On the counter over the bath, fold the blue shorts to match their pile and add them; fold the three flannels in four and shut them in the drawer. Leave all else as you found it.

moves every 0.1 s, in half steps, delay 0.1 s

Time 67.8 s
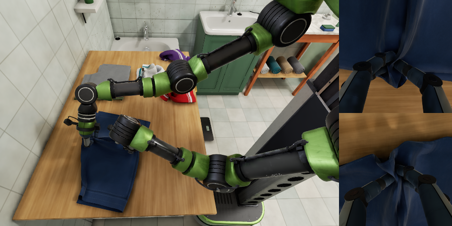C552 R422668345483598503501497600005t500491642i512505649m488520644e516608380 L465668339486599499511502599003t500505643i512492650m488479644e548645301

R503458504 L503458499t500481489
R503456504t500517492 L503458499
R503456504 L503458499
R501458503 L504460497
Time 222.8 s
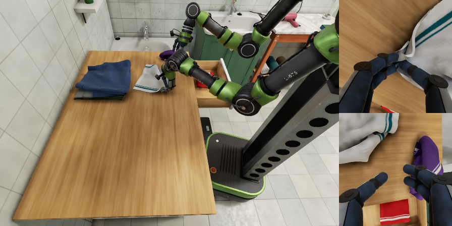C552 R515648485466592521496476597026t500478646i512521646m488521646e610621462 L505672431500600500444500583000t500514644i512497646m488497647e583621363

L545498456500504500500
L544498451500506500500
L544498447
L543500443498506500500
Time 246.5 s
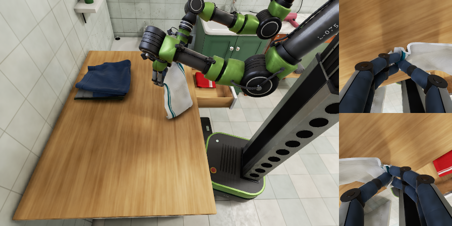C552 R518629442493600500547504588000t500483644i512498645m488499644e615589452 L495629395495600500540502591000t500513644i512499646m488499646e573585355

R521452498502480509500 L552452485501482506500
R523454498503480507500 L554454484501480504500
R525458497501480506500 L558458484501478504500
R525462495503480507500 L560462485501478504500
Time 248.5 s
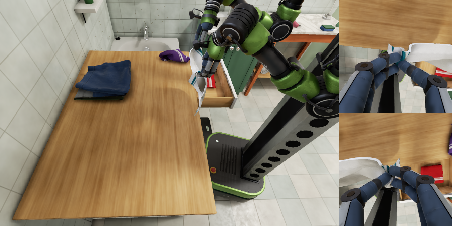C552 R537608437478597500505501600000t500484644i512498645m488499644e628592452 L538607385483599500494499600000t500513644i512500645m488499646e621591340

hold
hold
hold
hold
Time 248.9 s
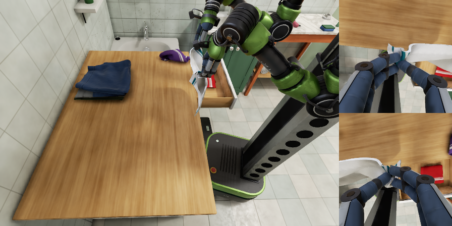C552 R537608437478597499504502600000t500484644i512498645m488499644e628592452 L538607384483599500494499600000t500513644i512500645m488499646e621591340

hold
hold
hold
hold
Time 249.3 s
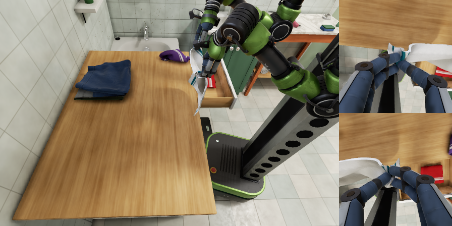C552 R537608437478597499504502600000t500484644i512498645m488499644e628592452 L538607384483599500494499600000t500513644i512500645m488499646e621591340

hold
hold
hold
hold
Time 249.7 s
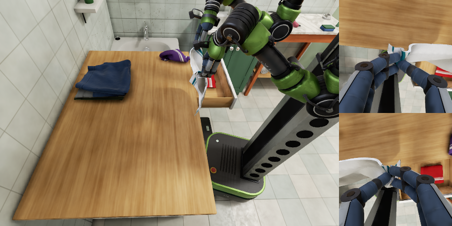C552 R537608437478597499504502600000t500484644i512498645m488499644e628592452 L538607384483599500494499600000t500513644i512500645m488499646e621591340

hold
hold
hold
hold
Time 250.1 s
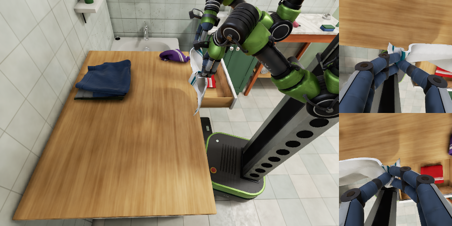C552 R537608437478597499504502600000t500484644i512498645m488499644e628592452 L538607384483599500494499600000t500513644i512500645m488499646e621591340

hold
hold
hold
hold
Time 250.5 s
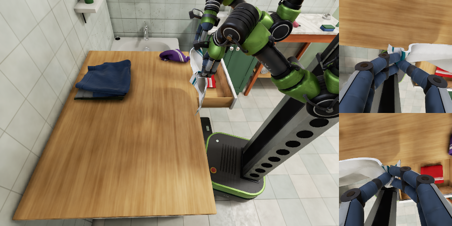C552 R537608437478597499504502600000t500484644i512498645m488499644e628592452 L538607384483599500494499600000t500513644i512500645m488499646e621591340

hold
hold
hold
hold
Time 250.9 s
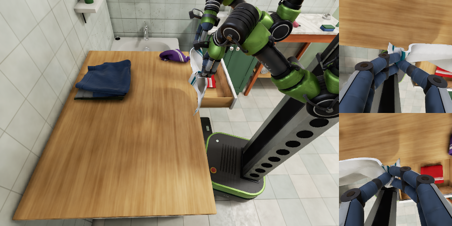C552 R537608437478597499504502600000t500484644i512498645m488499644e628592452 L538607384483599500494499600000t500513644i512500645m488499646e621591340

hold
hold
hold
hold
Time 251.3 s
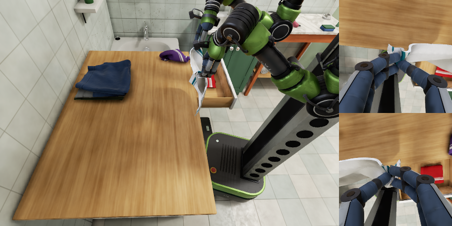C552 R537608437478597499504502600000t500484644i512498645m488499644e628592452 L538607384483599500494499600000t500513644i512500645m488499646e621591340

hold
hold
hold
hold
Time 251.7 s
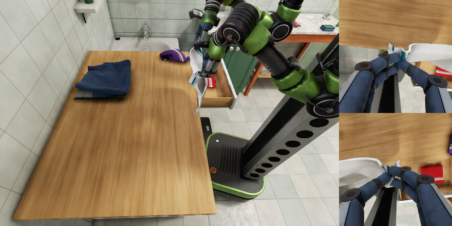C552 R537608437478597499504502600000t500484644i512498645m488499644e628592452 L538607384483599500494499600000t500513644i512500645m488499646e621591340

hold
hold
R510500500 L510502500
R518500499 L520504500498500500500
R527502499 L529506499
